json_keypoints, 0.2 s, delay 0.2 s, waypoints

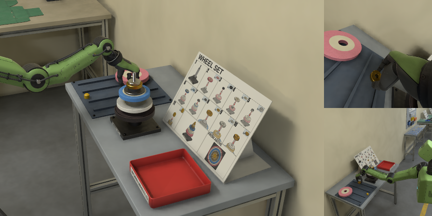R 728 -336 63, -1 0 -100, 91 -40 -1, 20, tips 15 22 124, 15 69 125, 7 44 63, -10 43 55. Base. Camera -338 -1612 930, 61 62 -50, 72 -69 2
{"arm": {"points": [728.8, -335.6, 183.2, 709.7, -327.5, 63.4, 746.2, -343.6, 63.1], "thumb": [14.6, 21.8, 124.5], "index": [14.7, 69.1, 125.4], "middle": [6.7, 44.3, 63.0], "ring": [-10.4, 42.8, 55.3]}, "base": [0.0, 0.0, 0.000]}

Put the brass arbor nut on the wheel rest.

{"arm": {"points": [727.4, -336.6, 150.3, 715.9, -331.8, 30.3, 738.3, -341.8, 30.2], "thumb": [16.0, 35.5, 121.2], "index": [16.4, 56.5, 122.3], "middle": [6.7, 44.3, 62.9], "ring": [-10.3, 42.8, 55.3]}, "base": [-0.2, 0.0, -0.001]}
